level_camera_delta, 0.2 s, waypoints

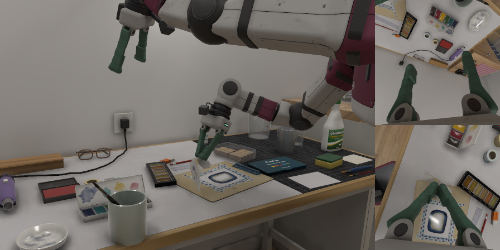R 48 299 936, -38 88 -30, -60 1 80, 1. L -137 28 796, -27 92 29, -35 19 -92, 100. Camera 1169, 0 22 98, 100 -2 0

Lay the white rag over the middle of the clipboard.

R528492571500499500504 L500500500500500500500
